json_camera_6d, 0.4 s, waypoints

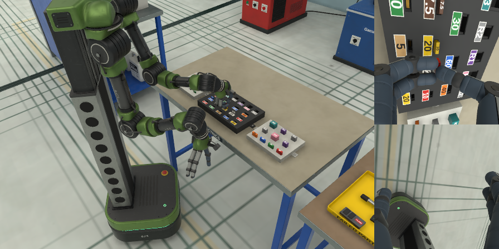R 54 182 1303, -6 96 26, -55 19 -81, 126, tips 0 -75 146, 12 74 147, -12 74 147. L 208 -104 1614, 30 58 76, 74 -64 20, 0, tips 0 7 129, 12 -7 130, -12 -7 130. Base. Camera 1080, -7 -75 -66
{"right": {"position": [0.054, 0.182, 1.303], "rotation": [0.832, 0.191, -0.522, -0.553, 0.189, -0.812], "gripper": 0.126, "thumb": [0.000, -0.075, 0.146], "index": [0.012, 0.074, 0.147], "middle": [-0.012, 0.074, 0.147]}, "left": {"position": [0.208, -0.104, 1.614], "rotation": [-0.600, -0.504, 0.621, 0.743, -0.638, 0.200], "gripper": 0.000, "thumb": [0.000, 0.007, 0.129], "index": [0.012, -0.007, 0.130], "middle": [-0.012, -0.007, 0.130]}, "base": [0.000, 0.000, 0.000]}

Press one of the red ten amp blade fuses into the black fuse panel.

{"right": {"position": [0.054, 0.182, 1.303], "rotation": [0.831, 0.191, -0.522, -0.553, 0.189, -0.812], "gripper": 0.126, "thumb": [0.000, -0.075, 0.146], "index": [0.012, 0.074, 0.147], "middle": [-0.012, 0.074, 0.147]}, "left": {"position": [0.268, -0.053, 1.566], "rotation": [-0.599, -0.500, 0.625, 0.743, -0.638, 0.201], "gripper": 0.000, "thumb": [0.000, 0.005, 0.127], "index": [0.012, -0.006, 0.129], "middle": [-0.012, -0.005, 0.129]}, "base": [0.000, 0.000, 0.000]}
